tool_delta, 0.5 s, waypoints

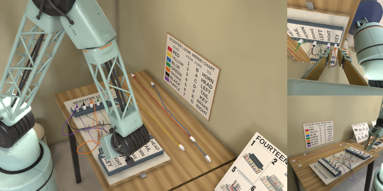R -117 908 852, -31 76 57, -87 1 -49, 24. Camera 1029, 2 59 81, 100 -4 0

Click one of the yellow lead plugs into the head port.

R465469456500530498500
